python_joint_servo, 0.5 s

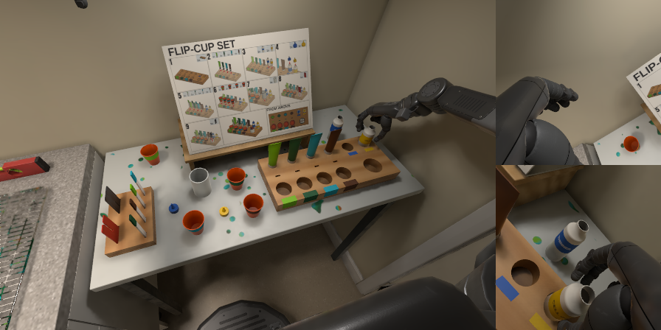R joints 80 71 -101 56 128 -42 -50, 499 -586 90, 0 0 -100, 96 29 0, 49, tips 15 14 125, 23 78 125, 6 79 126, -10 40 61, -22 40 54. L joints 107 13 -55 61 57 -104 38, 582 91 513, 0 0 -100, -100 0 0, 96, tips 15 12 123, 21 -106 124, 4 -106 125, -13 -107 122, -28 -104 102. Torso joints 349. Base. Head -17 50. Camera 71 -26 616, 61 -19 -77, -29 -96 0
right.servo_j([1.391, 1.247, -1.756, 0.977, 2.241, -0.739, -0.879])
right.gripper.move(0.049)
right.move_thumb(0.015, 0.014, 0.125)
right.move_index(0.023, 0.078, 0.125)
right.move_middle(0.006, 0.079, 0.126)
right.move_ring(-0.010, 0.040, 0.061)
right.move_little(-0.022, 0.040, 0.054)
left.servo_j([1.861, 0.219, -0.957, 1.069, 0.988, -1.821, 0.664])
left.gripper.move(0.096)
left.move_thumb(0.015, 0.012, 0.123)
left.move_index(0.021, -0.106, 0.124)
left.move_middle(0.004, -0.106, 0.125)
left.move_ring(-0.013, -0.107, 0.122)
left.move_little(-0.028, -0.104, 0.102)
torso.move(0.349)
base.move(0.000, 0.000, 0.000)
head.move(-0.298, 0.872)

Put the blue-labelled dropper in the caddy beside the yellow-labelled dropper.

right.servo_j([1.428, 1.260, -1.764, 0.998, 2.212, -0.757, -0.849])
right.gripper.move(0.050)
right.move_index(0.023, 0.079, 0.125)
right.move_middle(0.006, 0.079, 0.125)
right.move_ring(-0.010, 0.040, 0.065)
right.move_little(-0.021, 0.039, 0.060)
left.servo_j([1.859, 0.220, -0.957, 1.073, 0.988, -1.821, 0.665])
base.move(0.000, 0.000, -0.001)
head.move(-0.297, 0.870)
